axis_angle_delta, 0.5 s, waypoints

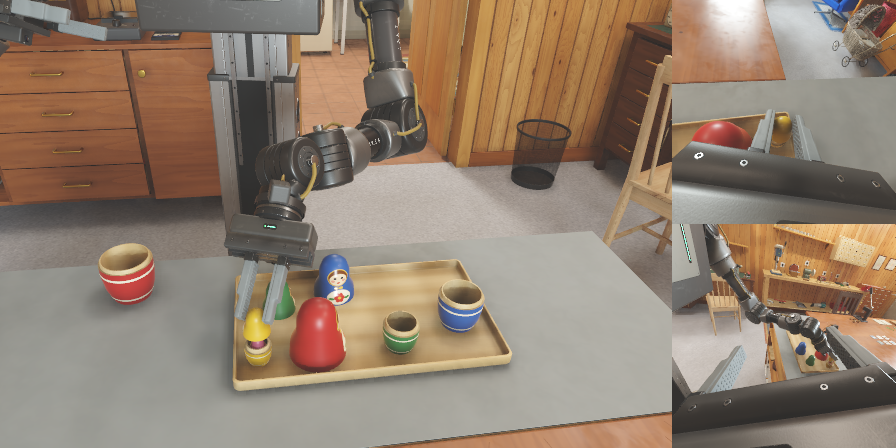R 378 -168 1109, 6 98 -17, 92 2 40, 110. L 697 129 838, 80 -14 -59, -18 -98 0, 25. Camera 1201 239 1292, -84 -2 -54, -3 100 2

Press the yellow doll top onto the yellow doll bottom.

right position: 0.0 0.0 0.0
left position: 0.1 0.0 -1.6; gripper: 1.5
